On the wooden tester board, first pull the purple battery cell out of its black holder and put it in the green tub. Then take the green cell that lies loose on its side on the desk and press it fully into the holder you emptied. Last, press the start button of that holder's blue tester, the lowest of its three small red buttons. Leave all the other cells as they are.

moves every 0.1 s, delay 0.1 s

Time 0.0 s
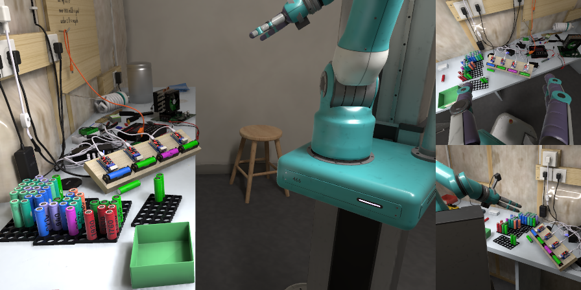C520 R527503478418554520527504596106t500437622i510562623m490562623e570464401

hold
R500502500
R500508500e500508500
R500515500e500516500
R500520500e500520500
R500525500e500520501
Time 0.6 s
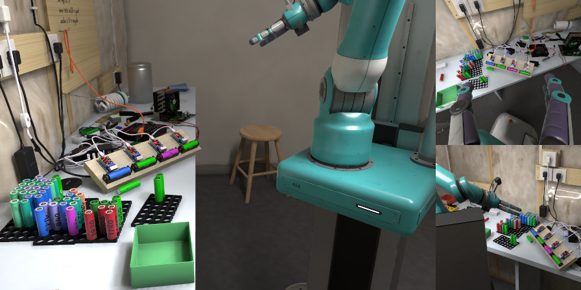C520 R527508478418554520527504596106t500437622i510562623m490562623e570467401

R500525500e500520501
R500522500e500520500
R500520500e500520500
R500519500e500520500
R500519500e500520500
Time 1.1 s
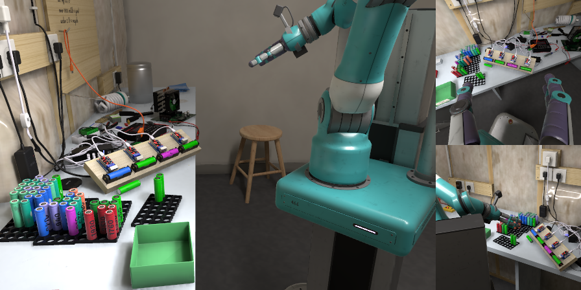C520 R527520478418554520527504596106t500437622i510562623m490562623e570478401

R500518500e500520500
R500519500e500520500
R500520500e500520500
R500517500e500521499
R500511500e501519499
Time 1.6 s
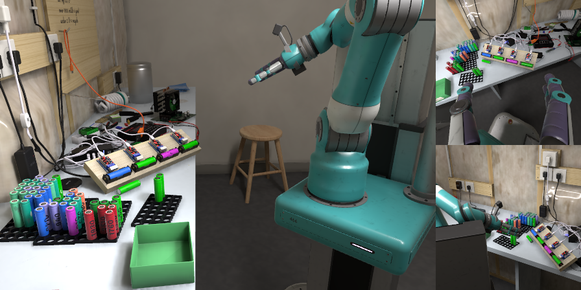C520 R527531478418554520527504596106t500437622i510562623m490562623e570489401

hold
hold
hold
hold
R501505503504495490500t500501500i500499500m500499500
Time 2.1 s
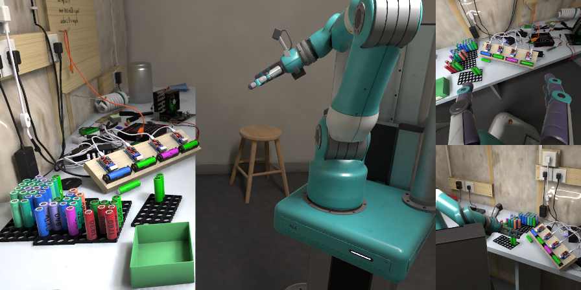C520 R527532478418554520527504596106t500437622i510562623m490562623e570494401

R502509506508490481500t500510500i500490500m500490500
R503509508510488478500t500512500i500488500m500488500
R503509508513489478500t500511499i500489499m500489499
R502509509515489479500t500508499i500490499m500490499
R501509510516489481500t500506500i500489500m500489500
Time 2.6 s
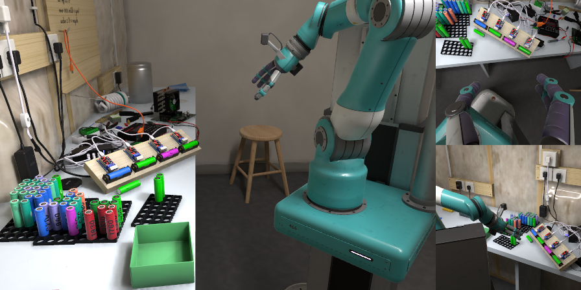C520 R529537481438576519506480598085t500449622i510549623m490549623e579491406

R499510511518488483500t500506500i500488500m500488500
R498509512519486484500t500506500i500489500m500489500
R497509512518485485500t500507500i500495500m500495500
R496510513518484487500t500508500i500496500m500496500
R494510514517483488500t500508500
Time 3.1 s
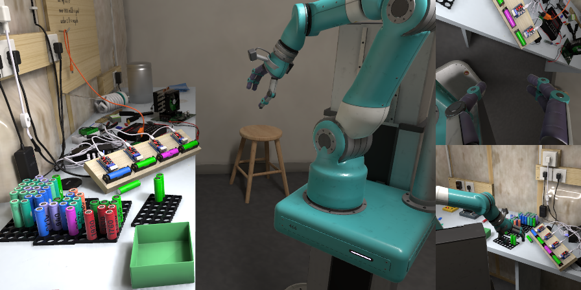C520 R528543488456584533471453583062t500459622i510536623m490536623e587489413

R491510514516482488500t500505500i500492499m500492499
R488510515514480488500t500499500i500499500m500499500
R487510514513479488500t500504500i500497500m500497500
R484510514511478489500t500502500i500502501m500502501
R481509513510477489500i500502500m500502500
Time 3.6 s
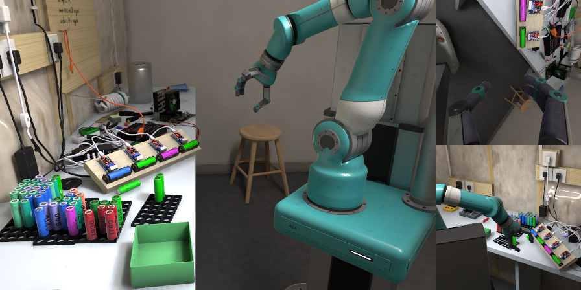C520 R522548496462583540433445550052t500465622i510531623m490531623e585486423

R478509512509477488500
R476510511508477488500i500501500m500501500
R474510509507477488500
R472510507507476488500
R469510505507476488500
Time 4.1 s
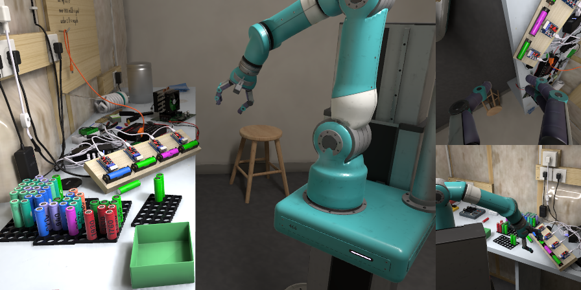C520 R509554502464586536409459507053t500466622i510533623m490533623e575483436

R467511503507477489500
R465513499507477489500
R463515496508476489500
R461518493509475490500
R461521490509476492500
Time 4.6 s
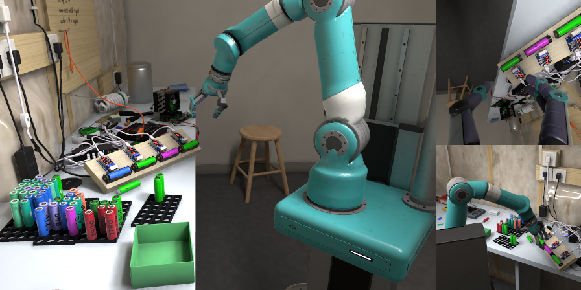C520 R490561502469589533410483460053t500466622i510533623m490533623e560485448

R464524488509478494500
R467526487508479495500
R473524487506483497500
R479520488505487498500
R486515491504490499500
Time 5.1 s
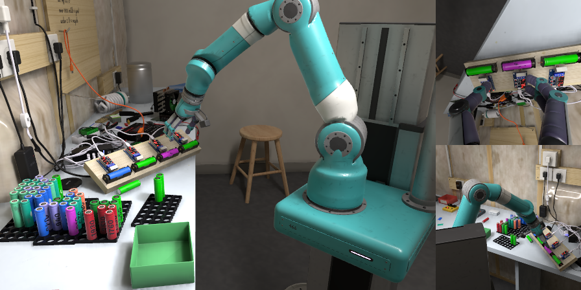C520 R472574496466588534430501428053t500466622i510533623m490533623e544490453

R490511494502493500500
R495505497501497500500
R499501499
hold
hold
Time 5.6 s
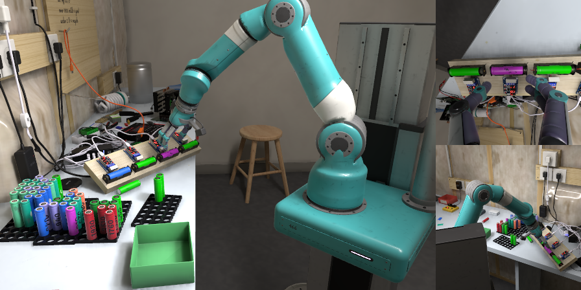C520 R469578493464587534437504423053t500466622i510533623m490533623e539492453

R498506502
R497512503
R496514504
R496513504
R496511503
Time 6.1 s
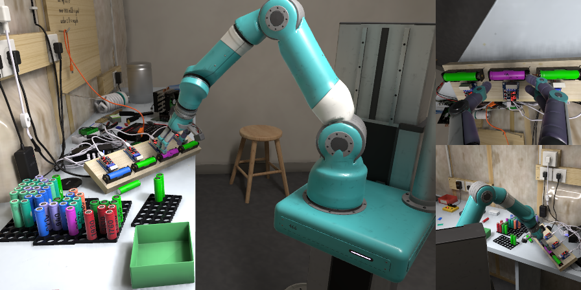C520 R467583495464587534437504423053t500466622i510533623m490533623e537494454

R496509503
R497507502
R498505501
R498504501
hold
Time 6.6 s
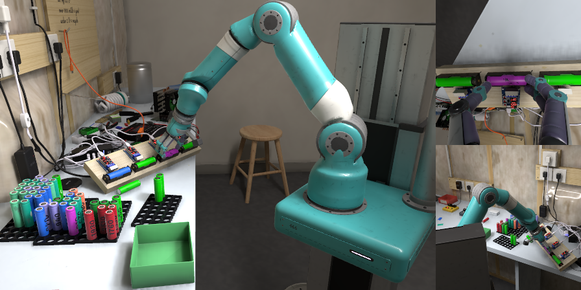C520 R466586496464587534437504423051t500466622i510532623m490532623e534496456

Ri500502500m500502500
Rt500504500i500496500m500496500
Rt500505500i500495500m500495500
hold
Ri500500501m500500501
Rt500505500m500501500
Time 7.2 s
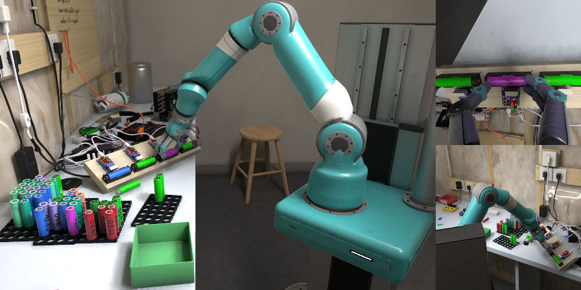C520 R466586496464587534437504423049t500467622i510530623m490530623e533496456

Rt500505500
Rt500504499i500496499m500496499
Rt500507499i500493499m500493499
Rt500508499
Rt500510499i500492499m500492499
Rm500491499
Rt500512498i500491499
hold
Rt500514497i500489498m500489498
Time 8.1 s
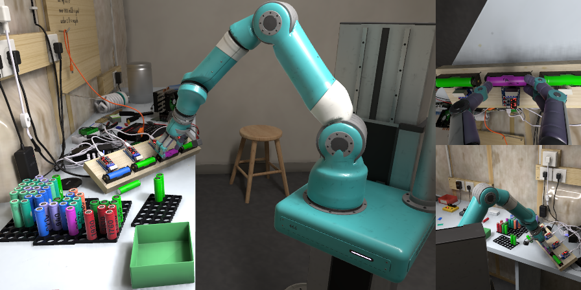C520 R466586496464587534437504423048t500468622i510531623m490531623e533496456

hold
Rt500515497i500488498m500488498
R500501500t500516497i500487498m500487498
R501499499t500517496m500486497
R503496498t500518496i500486497
R503493498t500519495i500486497m500485497
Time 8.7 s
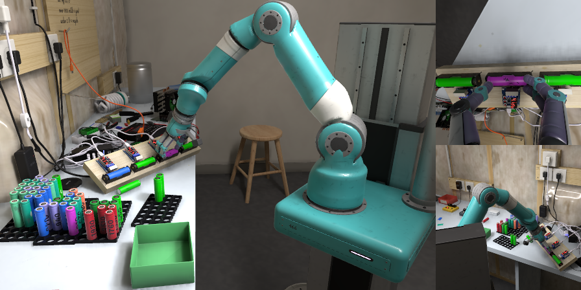C520 R466586496464587534437504423047t500469622i510530623m490530623e534496456

R504489497
R505486496t500521495i500484497m500484497
R505480496
R502475495499501501500t500522494i500483496m500482496
R496474485495507505500t500523494i500482496
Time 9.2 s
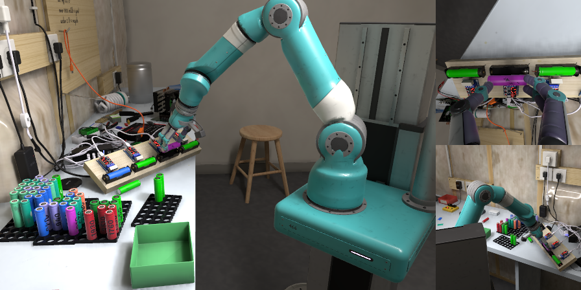C520 R468578494464587534436503423047t500469622i510530623m490530623e538493454

R490476472490513509500t500524493i500481495m500481495
R488482463487516512500
R488488461485517513500t500526492i500480495m500479495
R490492460483517513500
R491495460482517513500
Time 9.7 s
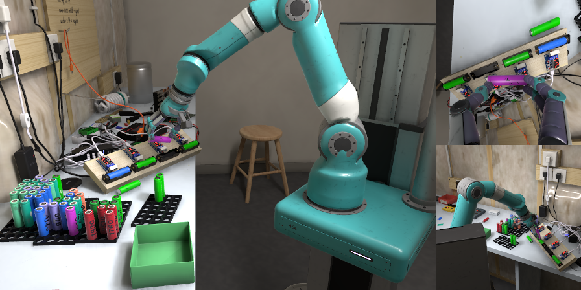C520 R463568477455585526421475444047t500469622i510530623m490530623e544489447

R493497460481516512500
R494498459480516510500
R497499459479516509500
R498500459479516508500
R499500459479516506500
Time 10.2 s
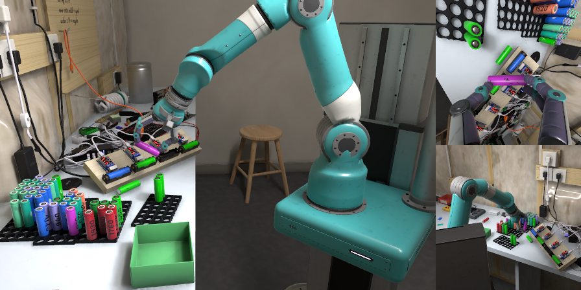C520 R459566455444582512417446485047t500469622i510530623m490530623e548487442

R500501458478517504500
R503501459478517502500
R504500459479517501500
R505500460481517499500
R507501462482517498500
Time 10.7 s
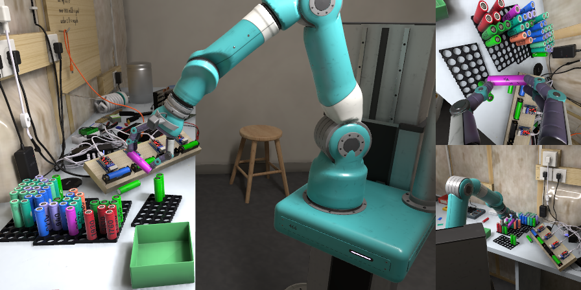C520 R460566432441581499424445534047t500469622i510530623m490530623e550486438

R508501464483517497500
R509501465484517496500
R510502465484517495500
R511502466485518495500
R512503466486519494500
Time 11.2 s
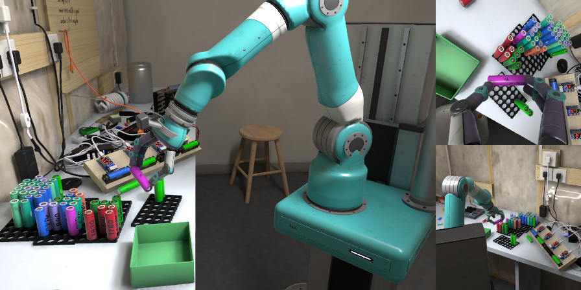C520 R465567412446584493439466571047t500469622i510530623m490530623e551486433

R513505466487519494500
R515507468487519494500
R516510469488518494500
R516513471489517495500
R514515474489516496500
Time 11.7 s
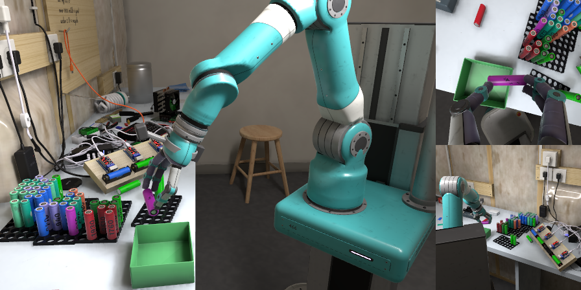C520 R473571395452587492466490594047t500469622i510530623m490530623e550487427

R512516480491513497500
R510514486494509497500
R505508493496505498500
R501502498
R500500500
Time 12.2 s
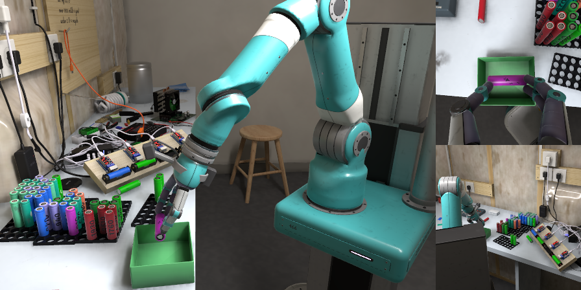C520 R478577386454588489484503599047t500469622i510530623m490530623e548489423

hold
R500502500
R501511499
R501521498
R501526499
R501524500
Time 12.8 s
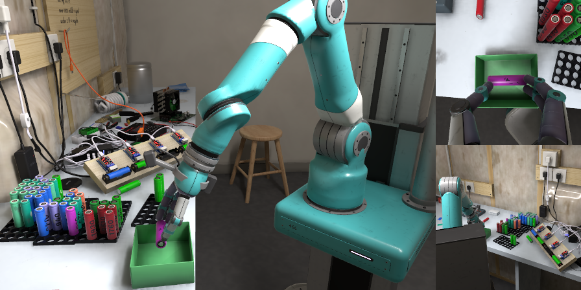C520 R478582386454588489484503599047t500469622i510530623m490530623e546490421

R501518500
R500512499
R500507500
Rt500525492m500480495
Rt500519495i500485497m500485497
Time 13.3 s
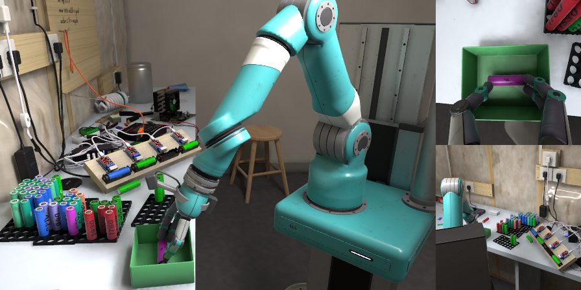C520 R478591386454588489483503599047t500469622i510530623m490530623e541493418

R500500500t500507499i500495499m500495499
Rt500499500i500502500m500502500
Rt500498500i500503500m500503500
Rt500497500
hold
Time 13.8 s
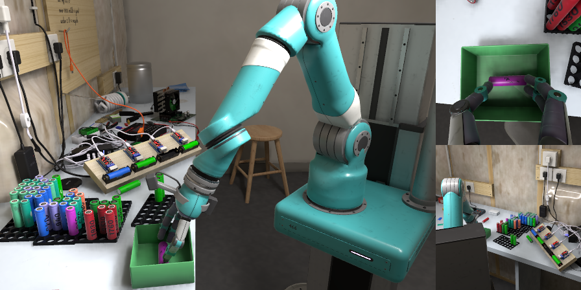C520 R478591386454588489483504599050t500467622i510532623m490532623e541493418

Rt500499500
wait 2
R500493500
R500484500t500498500i500502500m500502500
R500472500
R498464502500501501500t500498500
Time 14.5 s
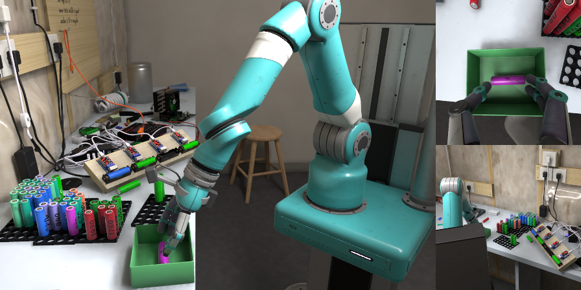C520 R478586386454588489484503599053t500466622i510533623m490533623e543492419

R488465513498504502500
R476471527496509503500m500501500
R469480538493512504500
R467486544491513506500
R469491549492513506500
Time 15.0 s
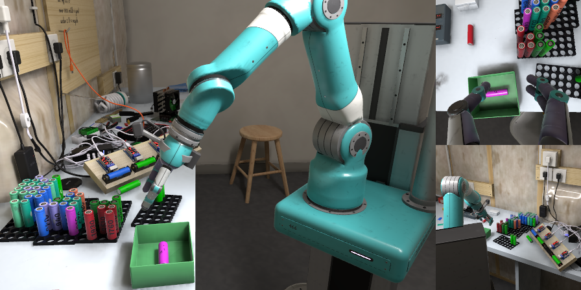C520 R468571399448585489497511599056t500464622i510534623m490535623e548488427

R470496552494514505500
R473500553497517502500
R476502554501519499500
R479505555505520497500
R482509554507522495500
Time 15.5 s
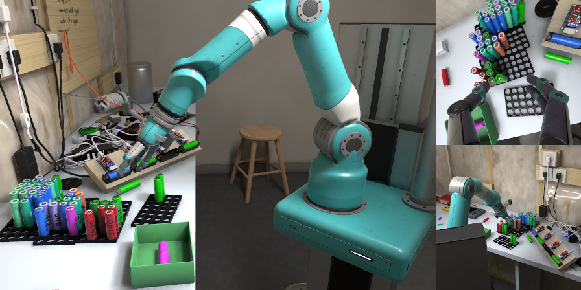C520 R453570427443582500526518595056t500464622i510534623m490535623e543489434

R486515549507521495500
R490520543507518496500
R493523533506514497500
R496523524504510499500
R498520516502506500500
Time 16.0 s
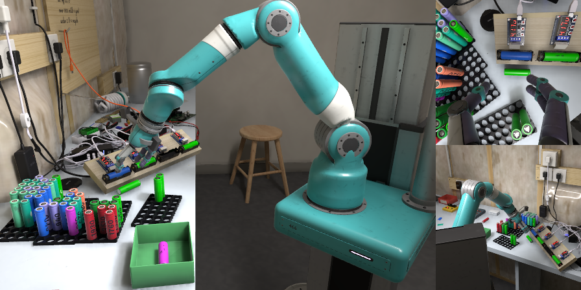C520 R447579451454585525556505583056t500464622i510534623m490535623e530496438

R499515510501504500500
R499508505
hold
hold
hold
R498511502
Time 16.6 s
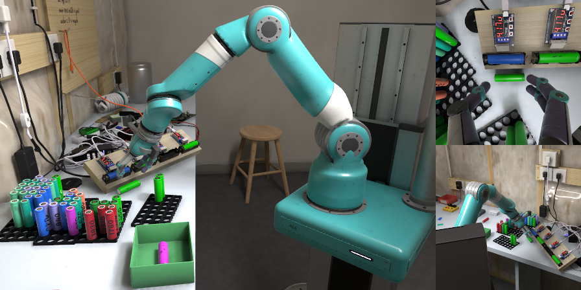C520 R447585455455585529560504580056t500464622i510534623m490535623e526499439

R496521503
R495520503
R497514502
R498509502
R498505501
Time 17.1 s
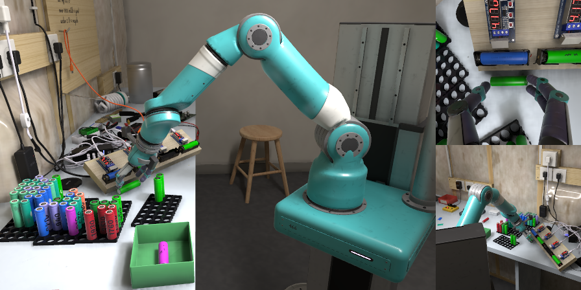C520 R445592456455585529560504580056t500464622i510534623m490535623e522503439

R499503500
R500502500
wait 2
Ri500496500m500496500
Ri500495500m500495500
hold
Ri500495500m500495500
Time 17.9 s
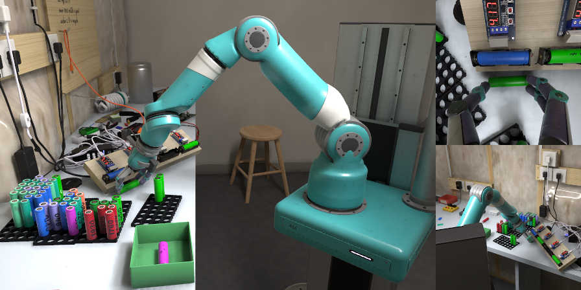C520 R445594456455585529560504580055t500464622i510533623m490533623e521503440

Ri500495500m500495500
Ri500495500m500495500
Ri500495500m500500499
Rt500501500i500495500m500501500
Rt500505500i500497499m500496499
Rt500513499i500491499m500490499
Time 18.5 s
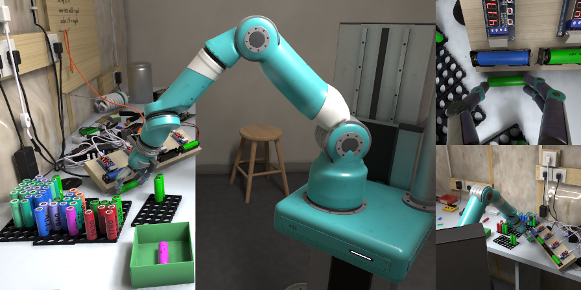C520 R445594456455585529560504580053t500463622i510530623m490530623e521503440

Rt500521497i500485497m500484497
Rt500520496i500485497m500485497
hold
hold
R500498500
R501493499
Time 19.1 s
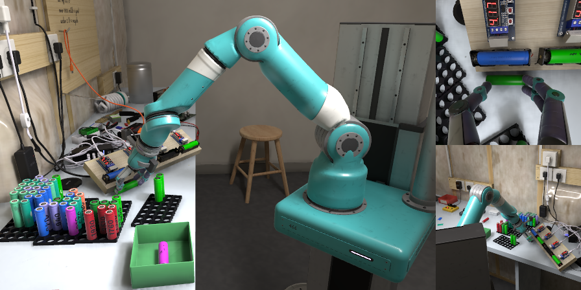C520 R445594456455585529560504580047t500466622i510528623m490528623e521503439

R502484498
R504477499
R507476509501501499500
R510477522502502498500
R514480532503502497500
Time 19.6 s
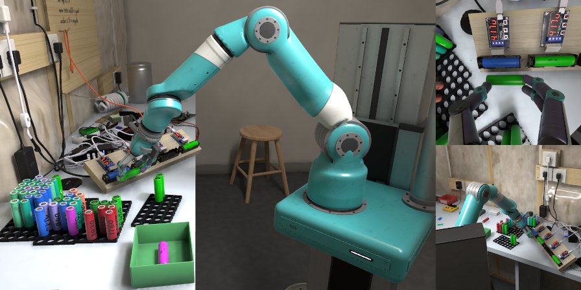C520 R447584459456585530560503580047t500467622i510528623m490528623e526499440

R519484538503503497500
R522490540503503496500
R524495540503503496500
R526498538503503496500
R526500535503503496500
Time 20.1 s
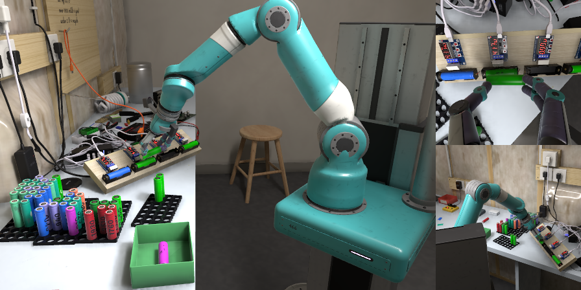C520 R459578480463586536564495577047t500467622i510528623m490528623e534494447

R524502529503503496500
R521502523503502497500
R517503518502502498500
R513503514501501498500
R507502507
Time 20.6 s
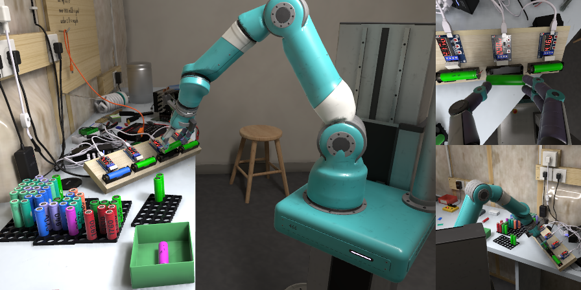C520 R471579493469586541567489574047t500467622i510528623m490528623e538492451

hold
hold
hold
R496503502503503497500t500530491i500477493m500477493
R492507504506505495500t500535487i500473491m500473491
R492509504506504496500t500536486i500472490m500472490
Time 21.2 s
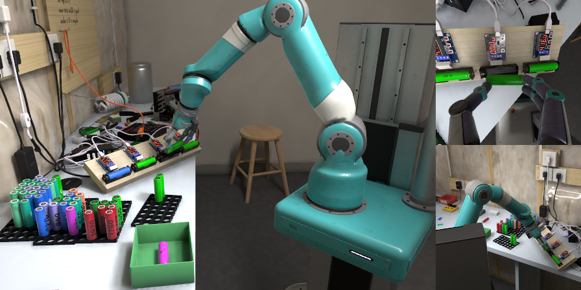C520 R472580495472586543567486572047t500467622i510528623m490528623e537493452

R495509503503503498500
R497507502
R497505502501500500500
R497503501
R498501499
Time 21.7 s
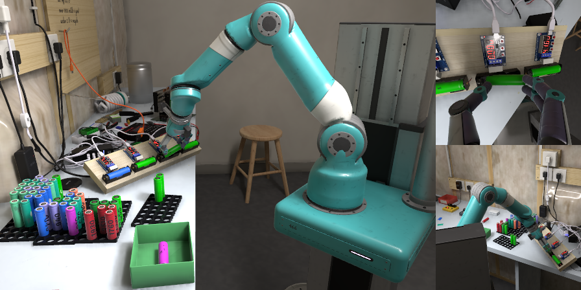C520 R469584497478584549570479568047t500467622i510528623m490528623e531497452

R498501499t500528492i500479494m500479494
R499501500499499500500t500512498i500493498m500493498
Rt500500501i500503500m500504500
Rt500499501i500505500m500505500
Rt500498500i500505500m500505500
